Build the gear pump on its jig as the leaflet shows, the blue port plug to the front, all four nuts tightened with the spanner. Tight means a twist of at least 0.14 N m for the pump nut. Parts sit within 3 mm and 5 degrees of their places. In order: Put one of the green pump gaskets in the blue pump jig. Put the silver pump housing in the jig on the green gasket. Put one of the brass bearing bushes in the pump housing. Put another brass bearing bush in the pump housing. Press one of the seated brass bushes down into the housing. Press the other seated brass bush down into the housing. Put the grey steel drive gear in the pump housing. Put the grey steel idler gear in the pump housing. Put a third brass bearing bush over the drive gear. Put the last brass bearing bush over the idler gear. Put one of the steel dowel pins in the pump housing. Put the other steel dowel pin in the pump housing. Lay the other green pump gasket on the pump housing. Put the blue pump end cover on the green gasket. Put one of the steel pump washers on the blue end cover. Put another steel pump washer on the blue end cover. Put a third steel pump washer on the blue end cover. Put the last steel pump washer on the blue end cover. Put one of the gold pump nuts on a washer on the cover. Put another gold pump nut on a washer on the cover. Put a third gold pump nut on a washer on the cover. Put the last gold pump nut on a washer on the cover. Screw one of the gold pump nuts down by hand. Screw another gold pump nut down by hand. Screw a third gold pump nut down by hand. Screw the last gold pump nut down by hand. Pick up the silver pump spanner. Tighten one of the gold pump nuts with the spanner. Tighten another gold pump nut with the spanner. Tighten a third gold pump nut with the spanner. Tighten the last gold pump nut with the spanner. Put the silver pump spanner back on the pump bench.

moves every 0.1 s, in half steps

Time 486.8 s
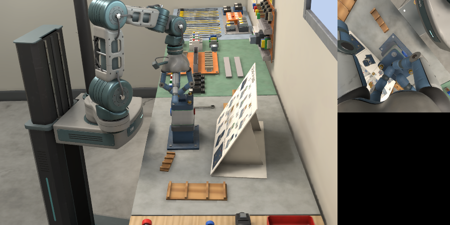C526 R497677644500599490506510599128t500374636i509500645m500521624r490500645e445588607

R480508478
R491506489
hold
R500500500
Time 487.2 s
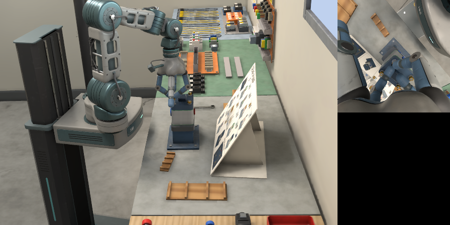C526 R494678641500599490506510599128t500374636i509500645m500521624r490500645e442588605

hold
hold
R500504500
R501510502
R501512502
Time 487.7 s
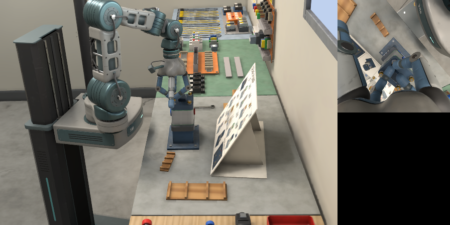C526 R494680642500599490506510599128t500374636i509500645m500521624r490500645e443588605

R498512501
R498512501
R500510500
R500506500
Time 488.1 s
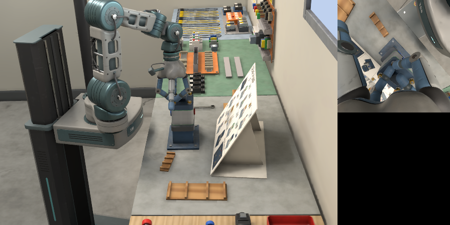C526 R494682642500599490506510599128t500374636i508500644m500521624r490500646e444588606

hold
hold
Rt500537524i513500477r489500475
R500500500t500581533i515500476r487500473
R500492500t500613518i514500483
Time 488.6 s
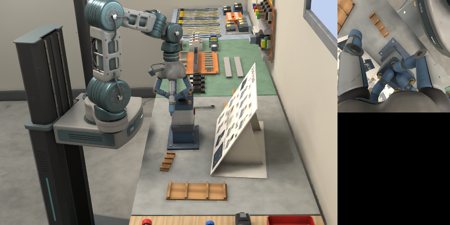C526 R494682642500599490506510599092t500410660i515500628m500521624r484500628e444588606

R500484500t500585501i505500496r494500495
R500474500t500548490i501500501r499500502
R500464500r501500503
R501456502t500507497
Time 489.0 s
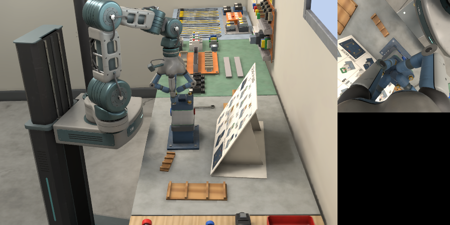C526 R494677642500599490506510599006t500495660i521500624m500521624r478500623e442588604

R500456500499500503500t500505497r501500501
R500464500
R500476500t500503499
R500488500
